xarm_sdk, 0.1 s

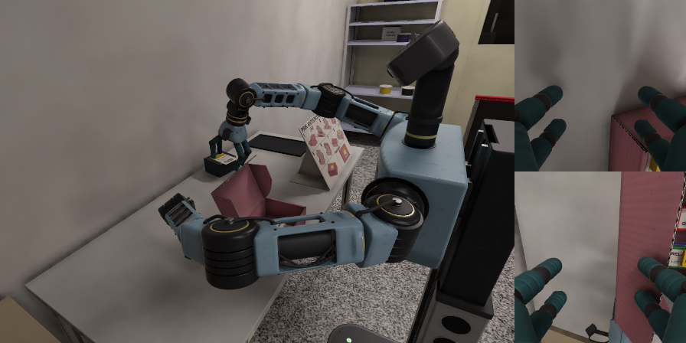R 570 26 1103, 31 1 -95, -95 -5 -31, 69, tips 18 -43 131, 19 42 131, -19 43 131, -19 -43 131. L 549 201 882, 3 -42 -91, 5 -91 42, 69, tips 19 43 131, 19 -43 131, -19 -43 131, -19 43 131. Base. Camera 60 688 1501, 46 -75 -48, -87 -50 -5
right.set_servo_cartesian([570.1, 26.4, 1102.8, -162.1, -0.2, -87.3])
right.set_gripper_position(527)
right.move_thumb(18.4, -43.0, 131.0)
right.move_index(18.6, 42.5, 130.9)
right.move_middle(-18.6, 42.7, 131.1)
right.move_ring(-18.6, -42.6, 130.9)
left.set_servo_cartesian([548.6, 200.7, 882.0, 155.2, -0.3, 3.0])
left.set_gripper_position(526)
left.move_thumb(18.6, 42.7, 131.3)
left.move_index(18.6, -42.6, 131.2)
left.move_middle(-18.6, -42.7, 130.9)
left.move_ring(-18.6, 43.0, 130.8)
base.move(0.0, 0.0, 0.0)

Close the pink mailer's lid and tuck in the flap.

right.set_servo_cartesian([533.3, 24.2, 1091.1, -166.7, -0.1, -87.6])
right.move_thumb(18.4, -43.2, 131.0)
right.move_index(18.6, 42.2, 130.9)
right.move_middle(-18.6, 42.9, 131.1)
right.move_ring(-18.6, -43.2, 130.9)
left.set_servo_cartesian([549.4, 200.9, 881.5, 155.2, -0.2, 3.0])
left.set_gripper_position(527)
left.move_thumb(18.6, 42.1, 131.3)
left.move_index(18.6, -43.0, 131.2)
left.move_middle(-18.6, -42.6, 130.9)
left.move_ring(-18.6, 43.4, 130.8)
base.move(0.0, 0.1, 0.0)
